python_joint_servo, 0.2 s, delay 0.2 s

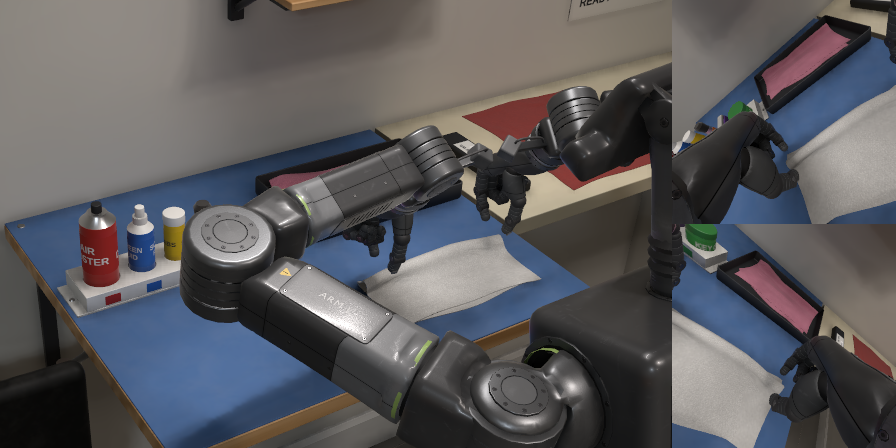R joints 129 50 -104 120 73 -73 73, 521 -164 63, -4 3 -100, 100 2 -4, 18, tips 15 24 124, 15 69 126, 6 44 74, -10 40 66, -21 39 60. L joints 116 28 -88 112 67 -87 84, 523 39 63, -4 -3 -100, -100 3 4, 18, tips 15 -24 124, 15 -69 125, 7 -44 74, -10 -41 66, -21 -39 59. Torso joints 125. Base. Camera -438 806 880, 69 -49 -53, -55 -83 5
right.servo_j([2.252, 0.867, -1.810, 2.098, 1.278, -1.272, 1.281])
right.gripper.move(0.018)
right.move_thumb(0.015, 0.024, 0.124)
right.move_index(0.015, 0.069, 0.126)
right.move_middle(0.006, 0.044, 0.074)
right.move_ring(-0.010, 0.040, 0.066)
right.move_little(-0.021, 0.039, 0.060)
left.servo_j([2.025, 0.497, -1.542, 1.963, 1.176, -1.512, 1.460])
left.gripper.move(0.018)
left.move_thumb(0.015, -0.024, 0.124)
left.move_index(0.015, -0.069, 0.125)
left.move_middle(0.007, -0.044, 0.074)
left.move_ring(-0.010, -0.041, 0.066)
left.move_little(-0.021, -0.039, 0.059)
torso.move(0.125)
base.move(0.000, 0.000, 0.000)

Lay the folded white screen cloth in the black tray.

right.servo_j([2.241, 0.860, -1.814, 2.075, 1.250, -1.252, 1.275])
right.gripper.move(0.017)
left.servo_j([2.016, 0.493, -1.546, 1.944, 1.144, -1.498, 1.448])
left.gripper.move(0.017)
